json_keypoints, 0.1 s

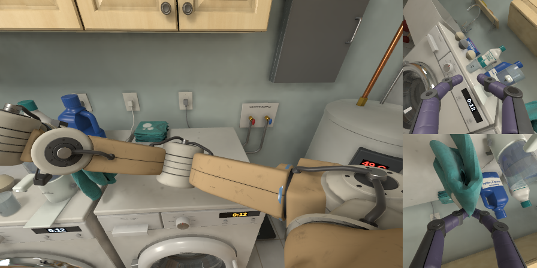R 576 -85 249, 73 -37 -58, 61 74 30, 0, tips 0 -9 147, 0 8 148. L 527 256 76, 99 -15 -8, -2 -58 81, 24, tips 0 21 146, 0 -20 146. Base. Head -45 31. Camera 89 -62 500, 60 -60 -52, -70 -71 0
{"right": {"points": [488.2, -40.8, 318.6, 569.6, -92.1, 246.2, 581.7, -77.3, 252.1], "thumb": [0.0, -9.0, 147.2], "index": [0.0, 7.5, 148.2]}, "left": {"points": [408.7, 273.6, 85.3, 526.5, 243.4, 94.0, 527.5, 269.0, 58.2], "thumb": [0.0, 20.7, 145.9], "index": [0.0, -19.9, 146.4]}, "base": [0.0, 0.0, 0.000], "head": [-0.780, 0.549]}

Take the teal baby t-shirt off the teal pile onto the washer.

{"right": {"points": [486.6, -41.7, 313.8, 568.2, -92.8, 241.5, 580.3, -78.1, 247.6], "thumb": [0.0, 16.2, 133.3], "index": [0.0, -27.7, 126.2]}, "left": {"points": [408.7, 273.5, 85.4, 526.5, 243.2, 94.2, 527.5, 269.0, 58.1], "thumb": [0.0, 21.2, 146.3], "index": [0.0, -20.0, 146.4]}, "base": [-0.1, 0.0, 0.000]}
